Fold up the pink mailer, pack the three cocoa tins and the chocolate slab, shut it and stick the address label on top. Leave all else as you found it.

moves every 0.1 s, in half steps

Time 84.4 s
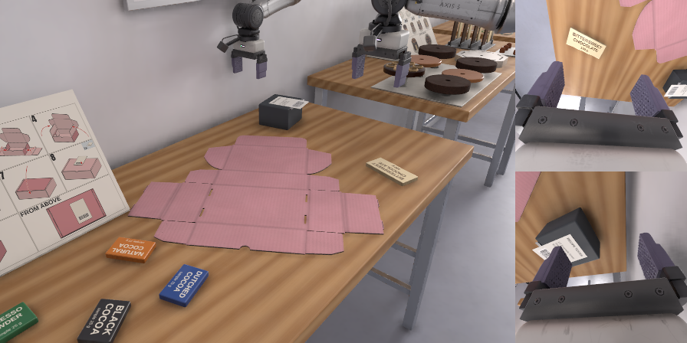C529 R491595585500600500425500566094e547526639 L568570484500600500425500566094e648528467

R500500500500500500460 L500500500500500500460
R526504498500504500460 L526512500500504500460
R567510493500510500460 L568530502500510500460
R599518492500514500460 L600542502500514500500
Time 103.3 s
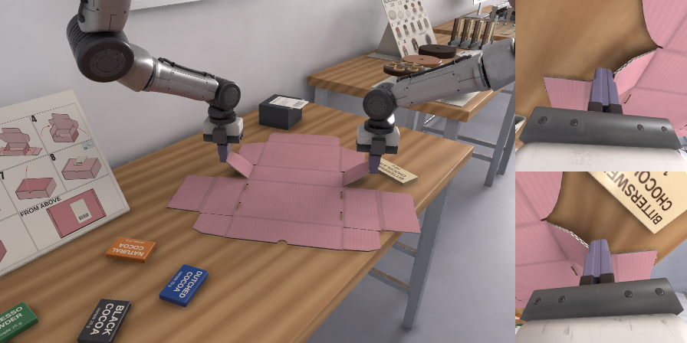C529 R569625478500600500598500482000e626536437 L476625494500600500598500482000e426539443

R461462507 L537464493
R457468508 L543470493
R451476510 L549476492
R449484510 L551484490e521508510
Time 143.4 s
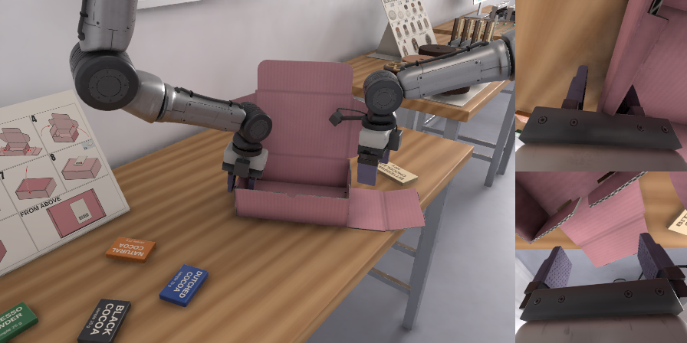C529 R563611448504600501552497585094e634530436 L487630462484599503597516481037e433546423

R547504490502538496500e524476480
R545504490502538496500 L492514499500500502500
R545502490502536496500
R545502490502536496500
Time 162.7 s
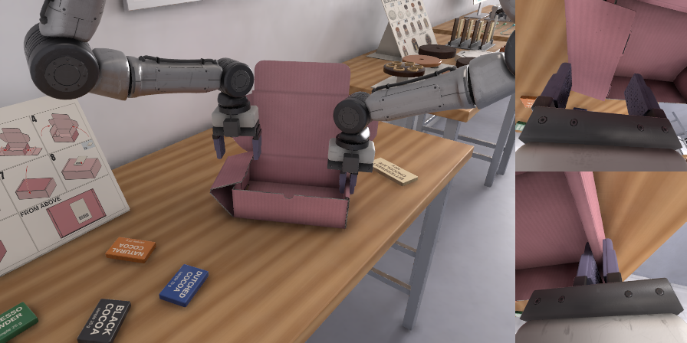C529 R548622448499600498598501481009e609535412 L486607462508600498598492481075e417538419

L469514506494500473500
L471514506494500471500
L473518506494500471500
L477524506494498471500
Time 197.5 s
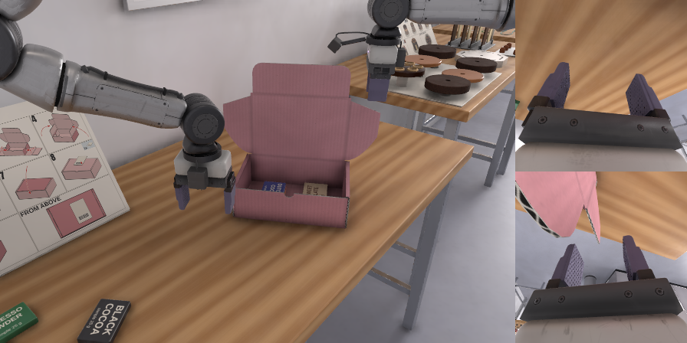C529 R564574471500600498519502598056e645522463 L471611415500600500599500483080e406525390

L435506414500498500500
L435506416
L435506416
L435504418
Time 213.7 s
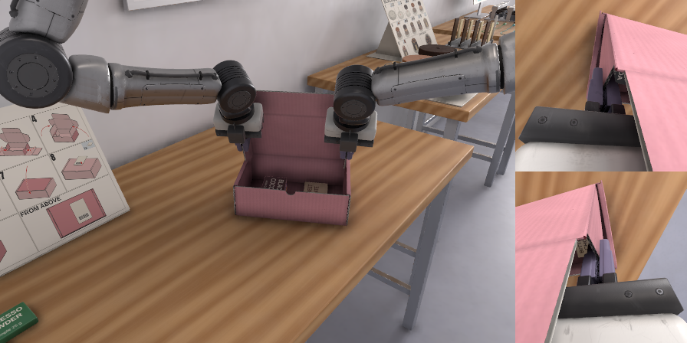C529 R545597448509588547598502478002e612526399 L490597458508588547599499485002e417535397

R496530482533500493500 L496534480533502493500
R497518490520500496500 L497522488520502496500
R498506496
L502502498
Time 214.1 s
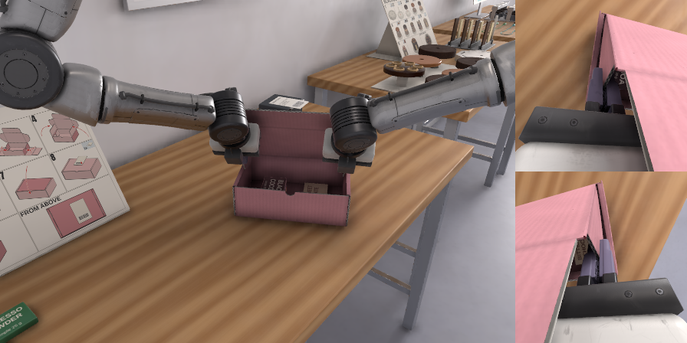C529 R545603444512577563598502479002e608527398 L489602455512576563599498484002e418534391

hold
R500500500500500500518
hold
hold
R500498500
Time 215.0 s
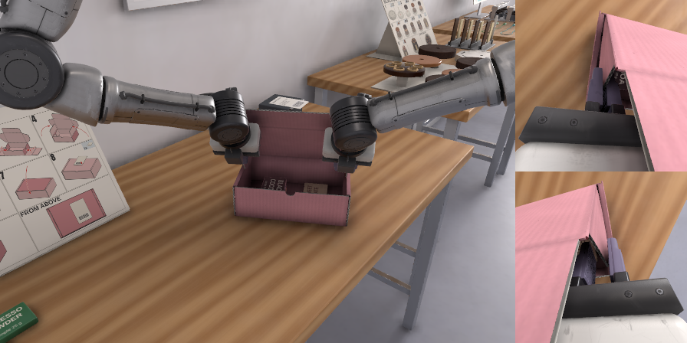C529 R545602444512577563598503479020e608527398 L489603455512576563599498484002e418534391

R496470474
R495462467
R502464470
R540476473e541474493
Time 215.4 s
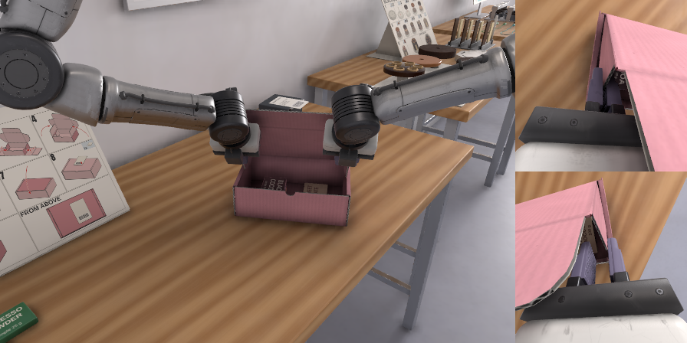C529 R544596439512577563598503479020e610522393 L489603455512576563599498484002e418534391

R580490477e572466508
R589500487496492500500 L502502500
R572502500490482501500
R545504514486474501500
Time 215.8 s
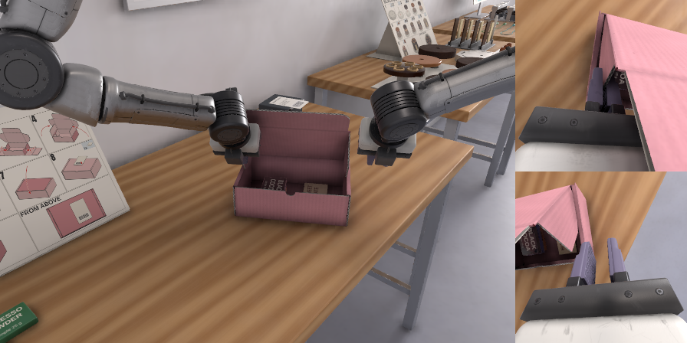C529 R560594435508579561599502485020e626515398 L489603454512576563599498484002e418534391

R522504524482470501500
R506506529482468503500
R502506528482468503500
R502504526482470503500
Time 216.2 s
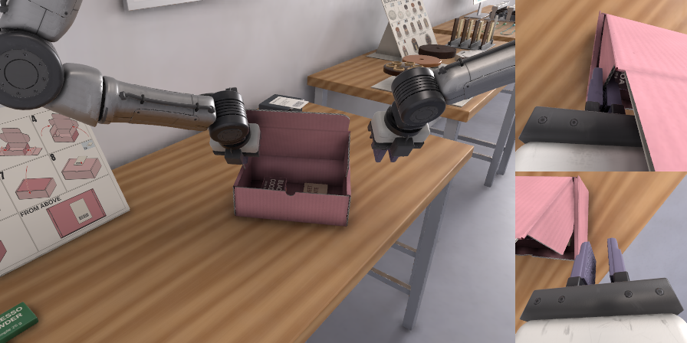C529 R563595441494586550600503508020e636515408 L489603454512576563599498484002e418534391

R502502526482470503500
R502504526482468503500
R502506526482468503500e535508583
R504504526482468503500
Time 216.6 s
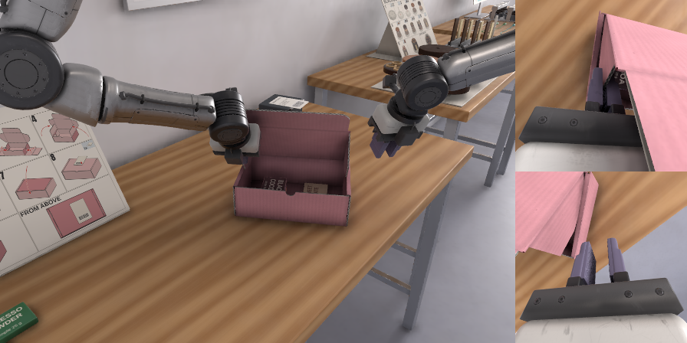C529 R563596446482592535595507530020e644516423 L489603454512576563599498484002e418534391

R504504526480468502540
R502504526480468502540
R504504526482468503540
R504504526482470503540
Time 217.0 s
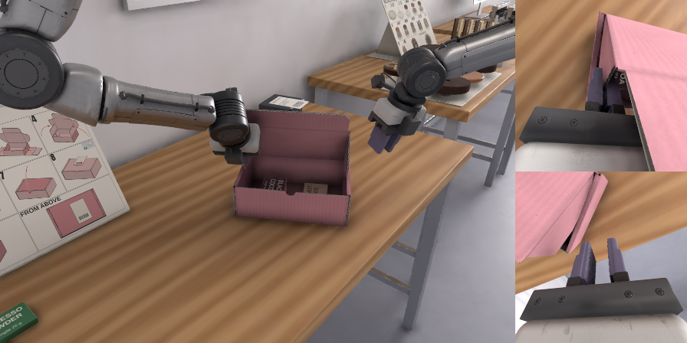C529 R564597452474595516585514550023e649517441 L489603454512576563599498484002e418534391

R504504524482470503540
R504502524482468503540
R506502525480468502540
R506502527480468500536
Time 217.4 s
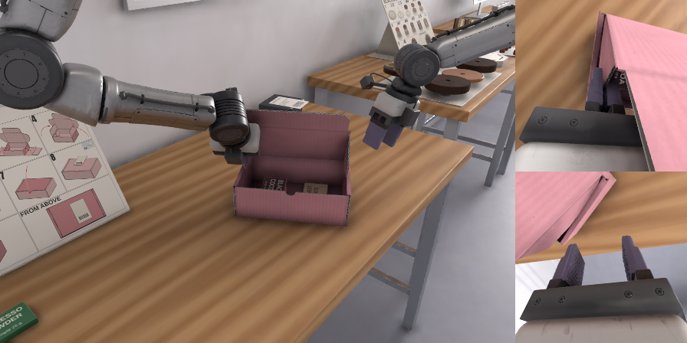C529 R565598457471596497571524566059e651516458 L489603454512576563599498484002e418534391

R506502527482468501500
R504504526482470503500
R502504526482470503500
R496502526480468502500
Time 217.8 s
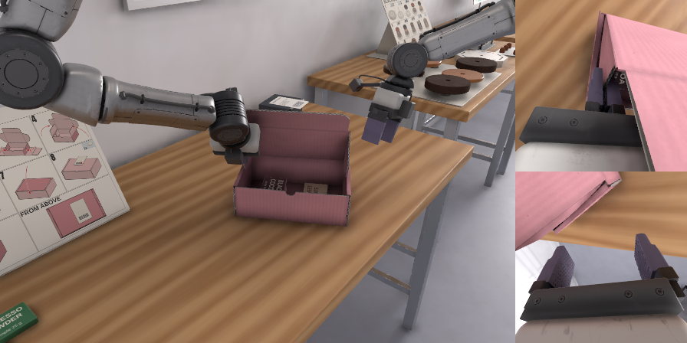C529 R566598463473594480556533576086e649515472 L489603454512576563599498484002e418534391

R488502527480468502500
R459502531482472503500
R431504532484474501500
R411506533486474501500
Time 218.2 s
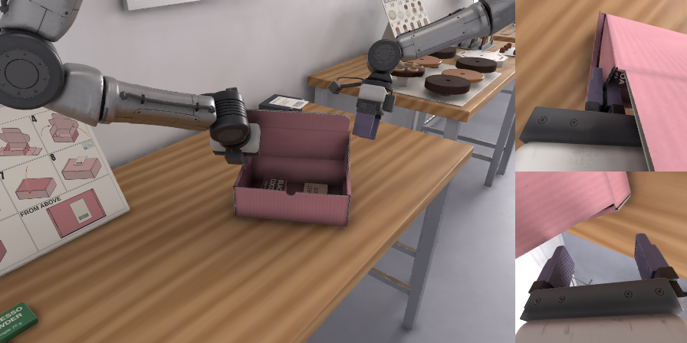C529 R557599470479589460536546581086e640521483 L490603454512576563599498484002e418534391

R405506532486476501500
R403506532488478501500
R405508528488480501500
R415520509490482501500
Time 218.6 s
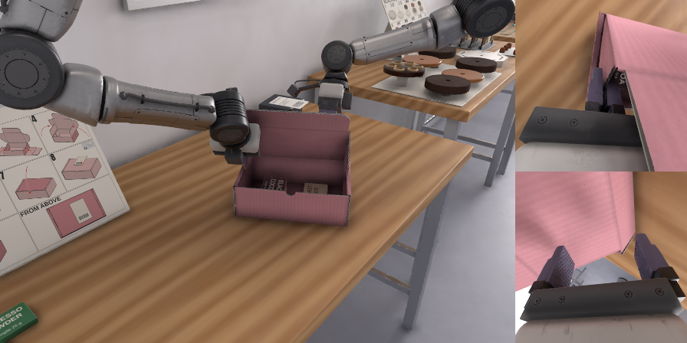C529 R537601476486584448522554581086e619532491 L489603454512576563599498484002e418534391

R431530490492486501500 L500502500500500500518
R459526483496492502500
R485516487
R501508492500500500500 L500500500498500498500
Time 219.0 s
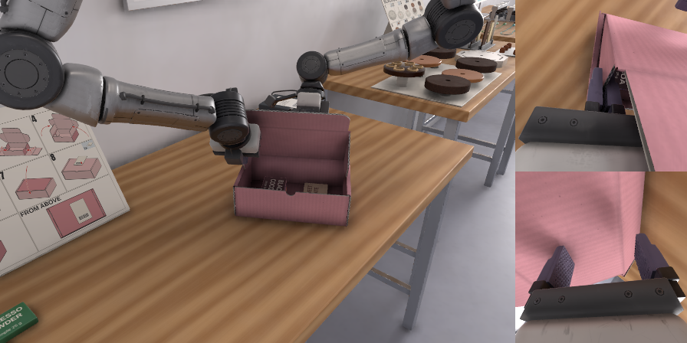C529 R527605474489582444515557580086e607538492 L489603454511576564599499484002e418534391

L500498498
L497484488
L496470476
L495462467
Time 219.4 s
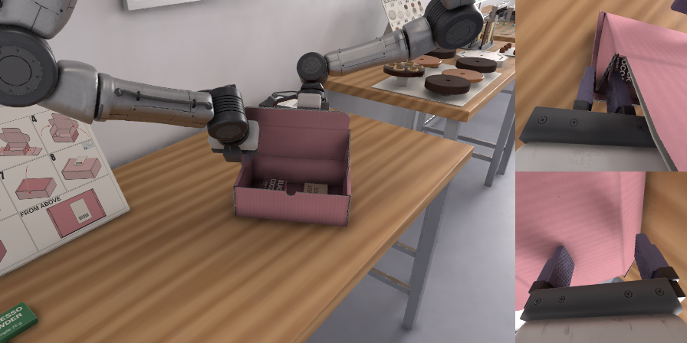C529 R527606474489582443516558580086e607538492 L489599452512577563599498484020e416532389

L497460466500500500540
L511454459500500500540
L528448452500500500540
L539444447500500500540e513494467
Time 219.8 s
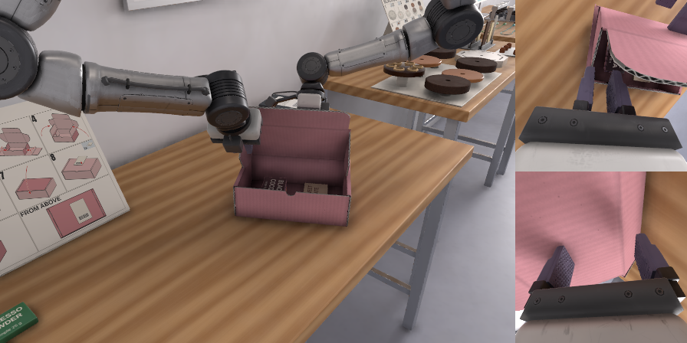C529 R527606474489582443515558580086e607538492 L491589443512577563599498484020e415528382

L539444447502500500540e515494467
L537444447502500500540e519492463
L534450449500500500540e521492464
L523468470500500500540
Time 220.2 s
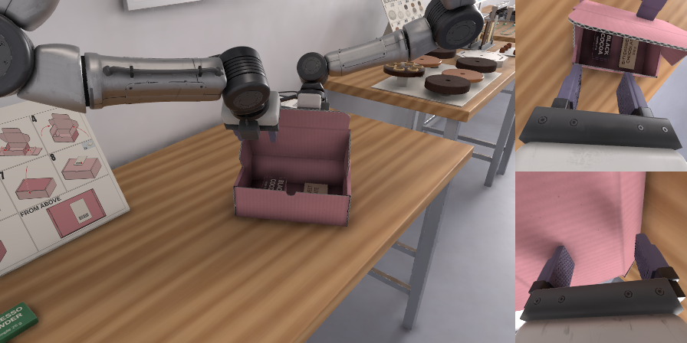C529 R527606474489582443516558580086e607538492 L498579433512576563599498484050e418527375

L509488491500500500539
hold
hold
hold
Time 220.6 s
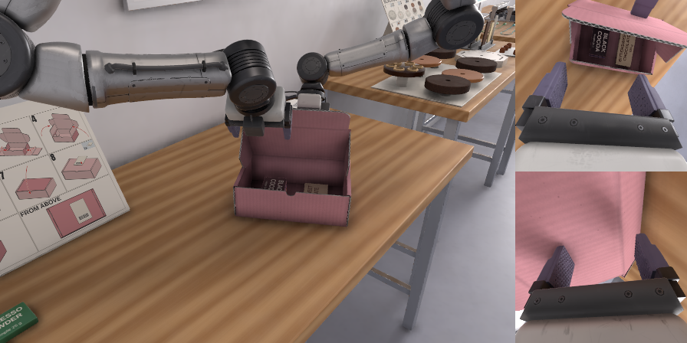C529 R527606474489582443516558580086e607538492 L500576430512577563599498484091e419526374

hold
hold
R498508496500498500500 L516512495514500499500
R497516492500494500500 L535520491526500498500
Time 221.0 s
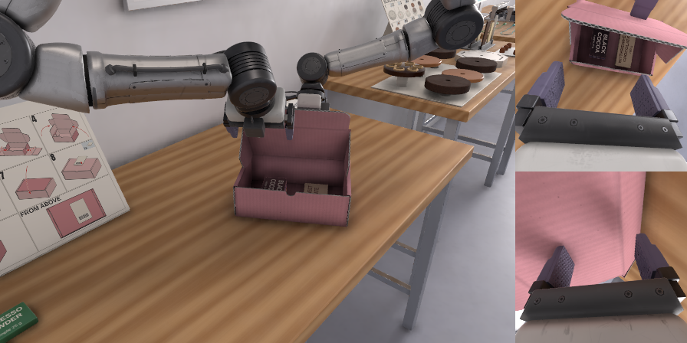C529 R527606474489582443515558580086e607538492 L501577430512574566599499484094e420527373

R497522486 L545522488530500496500
R499522486 L543522490530500496500
R501520488 L543522490530500496500
R501520490 L541520491528500496500
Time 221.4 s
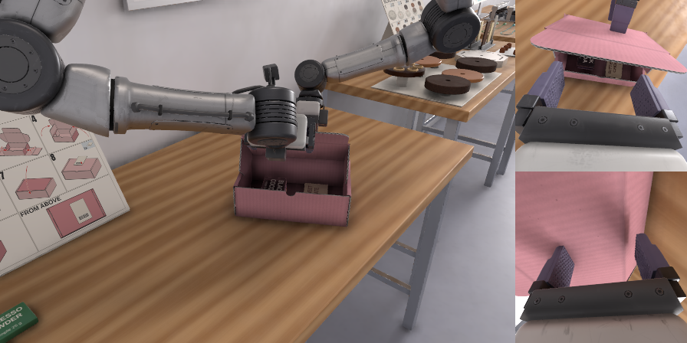C529 R526610471490581442513559580086e605539490 L511582428513557581599500484094e429531371

R500514494 L528516500518500497500
L511512511
L503510518
R502504498 L501512518
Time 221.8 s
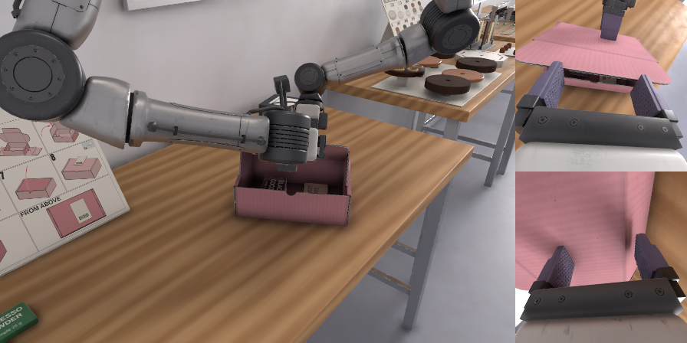C529 R526611470490581443513558580086e605540490 L515585429514550585599500483094e433533372

L499518514
L497522508
L498524504
L498526502
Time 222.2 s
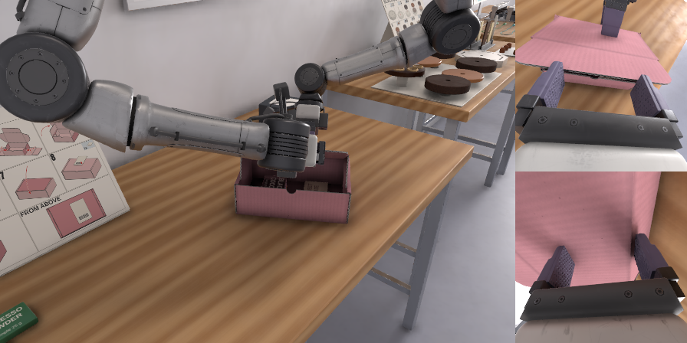C529 R526611470490582443514558580085e605540490 L515588429515550585599500483094e434534373

R500502496 L498530504
L498534506
L499538510e508514519
L499540514
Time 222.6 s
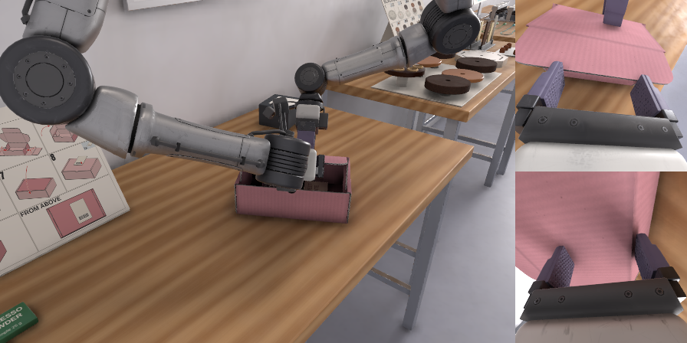C529 R526611471490583444514557581087e605540490 L514594427515550585599500483094e436535374

L500540522
L502538526
L502536530
L503534532
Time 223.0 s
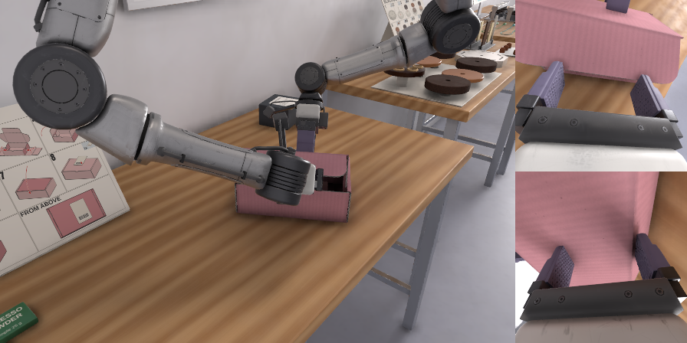C529 R526611471490583445514556582087e605540490 L514601428515550585599500483094e438538377

L503532536
L503528536
L503524536
L503520534496498500500
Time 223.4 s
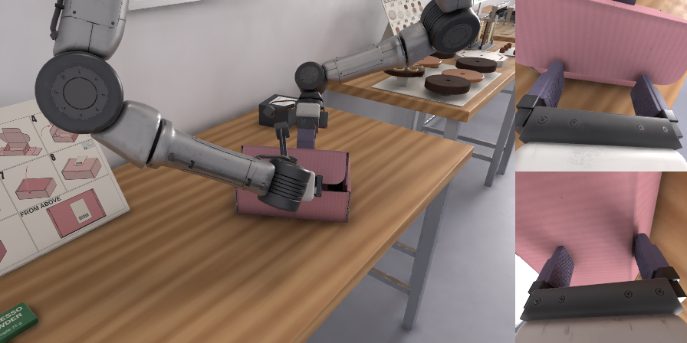C529 R526611471490582443514558580087e605540490 L515608434514550585599500483094e441541381

L502512524484498503500
L501504514471498506500
L499500508465498505500
L500500506463498505500
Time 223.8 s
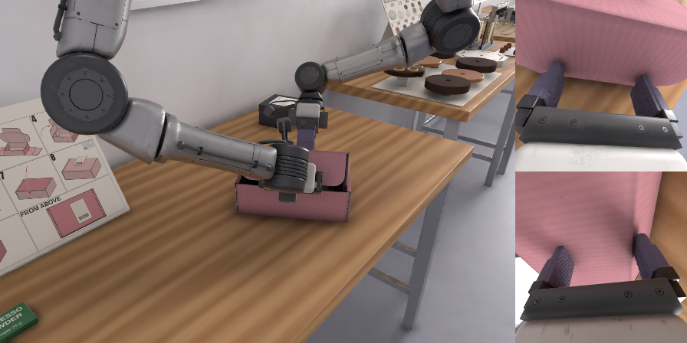C529 R526611471490582443514557581087e605540490 L516610437513565575599500483094e442541381

L500500506463498507500
L500500506465498507500e501506514
R499510490 L500504506467498505500
R499512490 L500508506470498504500
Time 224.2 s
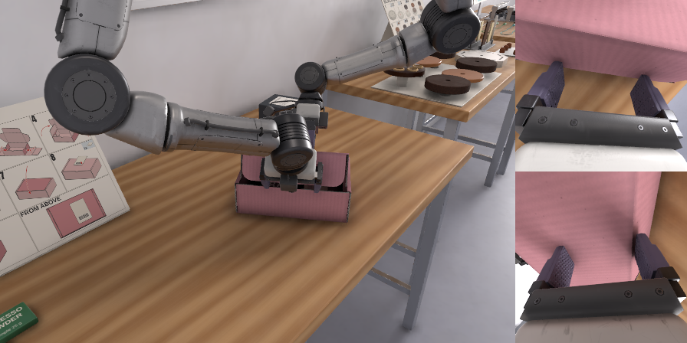C529 R526611471490582444514557581086e605540490 L516610438509582556599500483094e442541383

R499514488 L500512502474498504500
R499516490 L498514502476500504500
R499518490 L498514498478500504500
R501516490 L500514496482500504500
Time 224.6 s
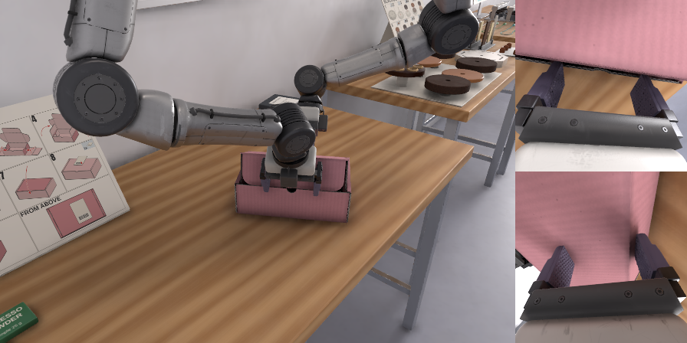C529 R526613471490582444514557581087e604540489 L516613438507591540599500483094e443543386

R501512490 L500510498488500503500
hold
hold
hold
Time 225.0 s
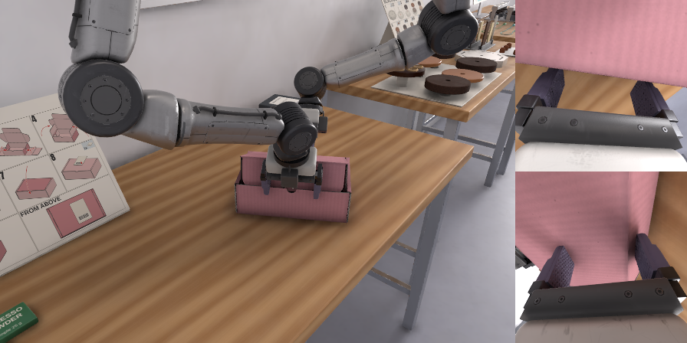C529 R526614471490582444514557581087e604540489 L516615437506593535599500483094e444544387

L495496484
R501508490 L493490465500500500460
R501516490 L488476457498508502460
R501524490 L485462467498518504460
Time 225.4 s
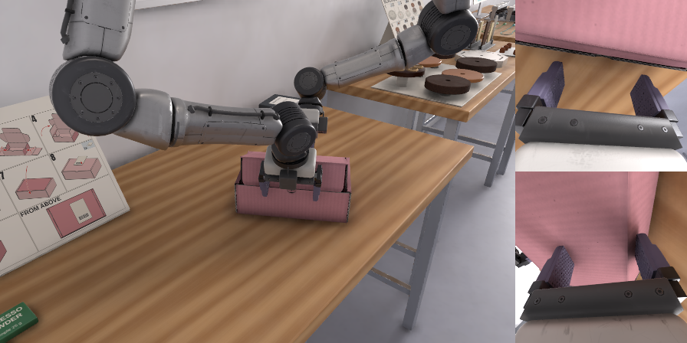C529 R526614471490582444514557581087e603540489 L514612432506594535598501481094e442542383

R501530490 L480468494496528506500e460494517
R501530490 L482482519495532508460e464504541
R500524494 L483490533495534508460
R502520496 L483494533493536507460
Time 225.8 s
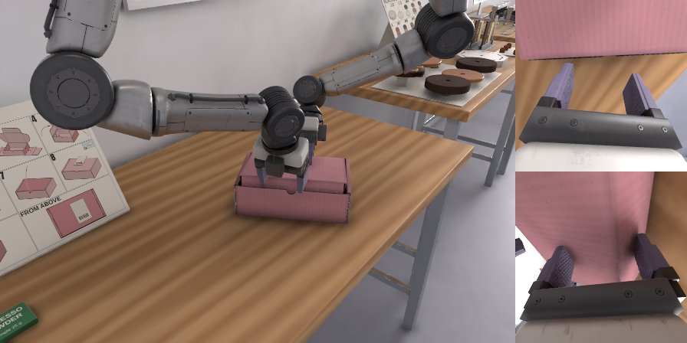C529 R526619470490581443513558580086e601542488 L511607434509595530591505459065e434541389

R502518496 L483494535493536507460
R502516498 L485494533493534507460
L492496519496520504465
L498500506
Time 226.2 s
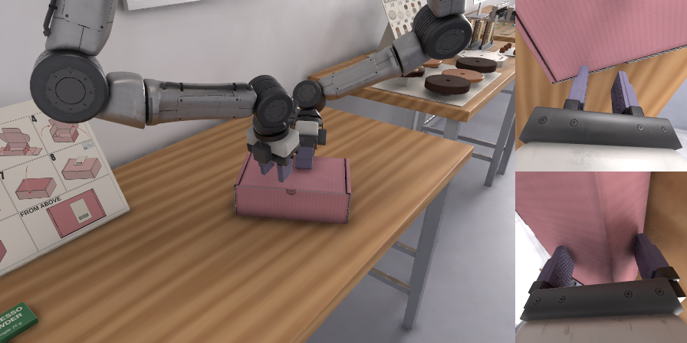C529 R526621470490581443514558580086e600542487 L507606441510596524580507440029e429542399

L500502500500500500500
hold
R502500498 L500500502500502500500
R502486504 L493498513498514504500
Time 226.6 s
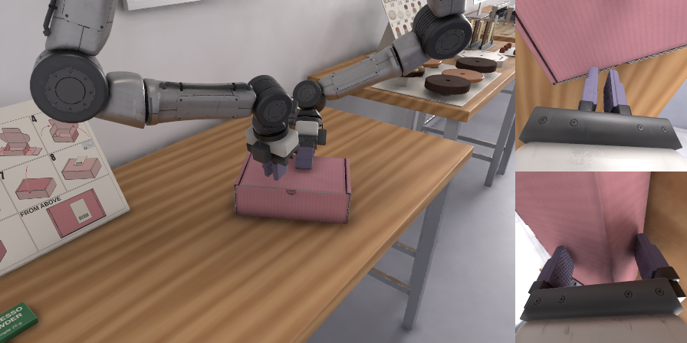C529 R526621470490581443514558580086e600542487 L507606441510596524579507440012e429542399

R503470512504500500500 L488494529496528506500
R505454533510496505500 L483494539495536508500
R510450545515490507500 L483494537495536508500
R514466553523486510500e529474535 L485496535493536507500
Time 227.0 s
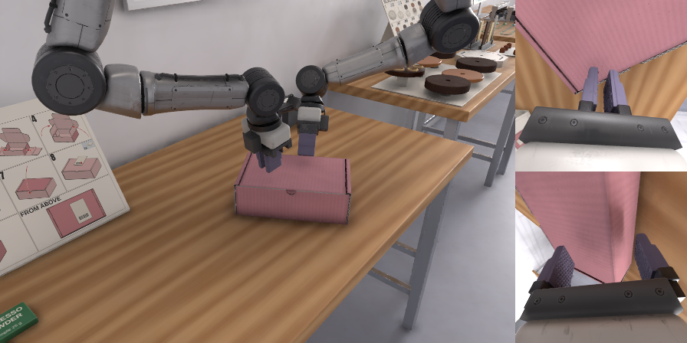C529 R527613476490585448509553585086e606539491 L504605448510598518562508422012e425542409

R515486559527484512500 L483494537493536507500
R515496563529482514500 L483494539493536507500e483492563
R515498561529482514500 L483494537495534508500e485490561
R515500559529482514500 L483494537495534508500
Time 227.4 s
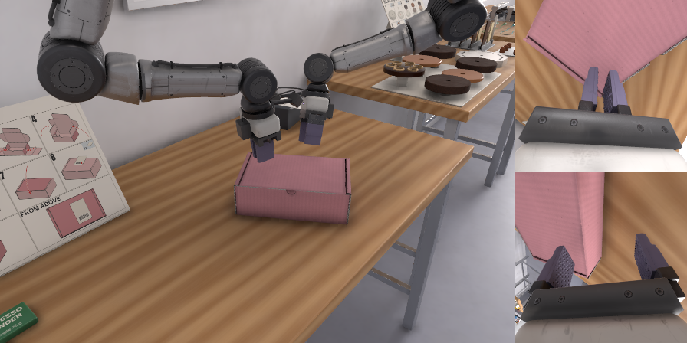C529 R530611489486593466493534594086e611534497 L500603456509599512539507408012e422541422

R515500561529484514500 L483494535493536507500
R515498561529484514500 L483494537493536507500
R515498561529482514500 L481496537495534508500
R515498561529482514500 L481494537495534508500
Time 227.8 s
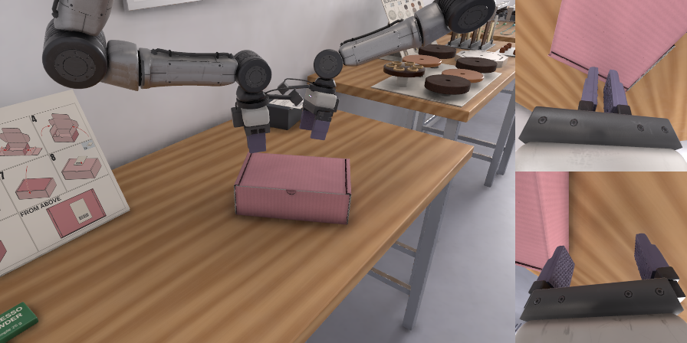C529 R533611500480596482480514597086e616530499 L497602462506600506516505401012e419538433

R515496563531484515500 L481494537493536507500
R515496563531484513500 L483494537493536507500
R515496561529484512500 L485494535495532508500
R513496559529482514500 L490496521498520506500
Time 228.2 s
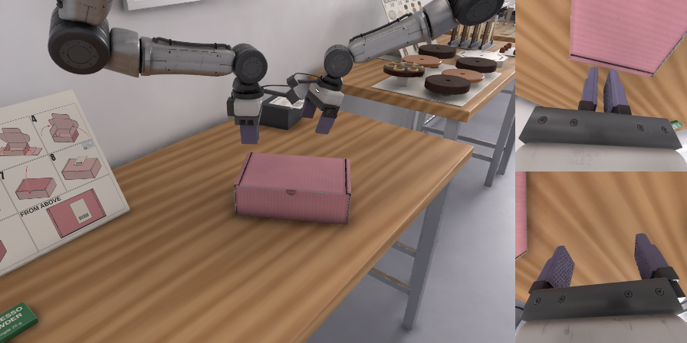C529 R537610516470595502466487593086e621526501 L493601471501600501487501401012e418535444

R515496559529482514500
R513496559529484514500
R513496561529484514500 L500500500500500500500
R513494561531484515500
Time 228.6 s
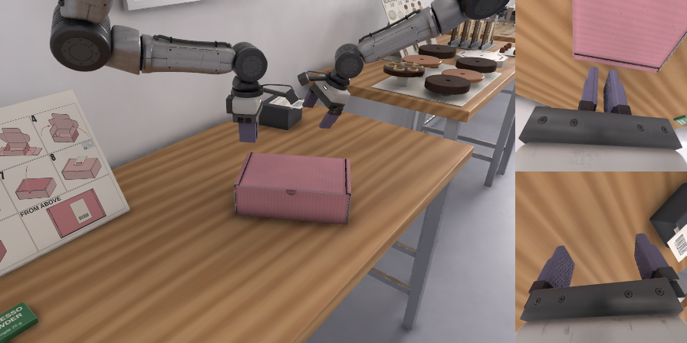C529 R539609529459589518457464583086e624523502 L492601472500600500484500401012e418534445

R515494561531484515500
R515494559529482514500
R513494561529482514500
R513494559529484514500
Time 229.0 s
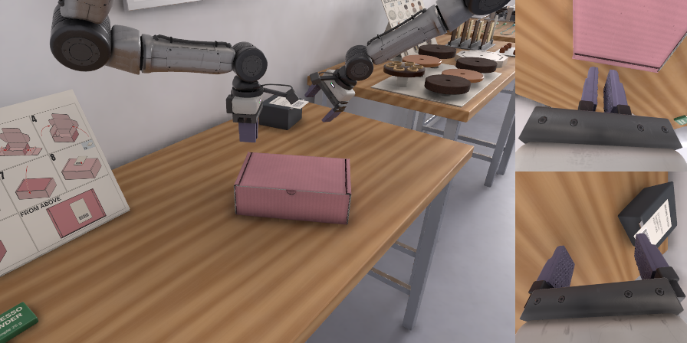C529 R542607542446579530452442566086e626521502 L492601472500600500484500401012e418534445

R513494557529484514500
R515494557529484514500
R513492559531482513500
R511494559531482513500
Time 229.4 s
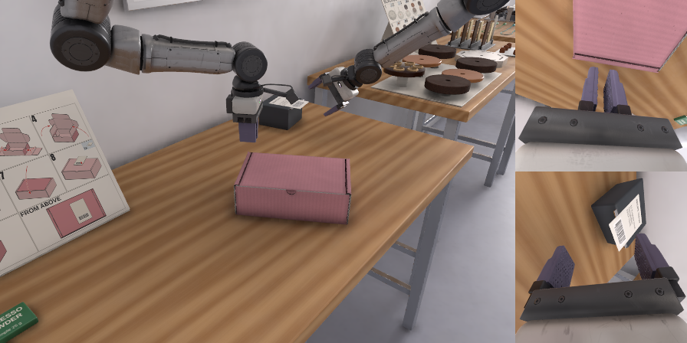C529 R545606555434565538452425545086e626521503 L492601472500600500484500401012e418534445

R507498559529484514500
R493516560523488512500
R480532552517490509500
R479524532510494505500
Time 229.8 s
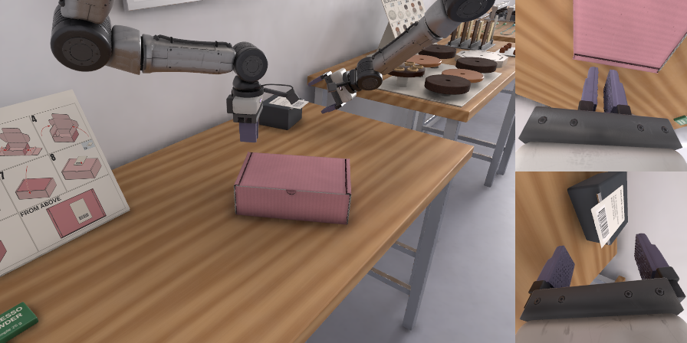C529 R544609567425551541456414526086e615526505 L492601472500600500484500401012e418534445

hold
hold
R502500500
R496502502500500500460
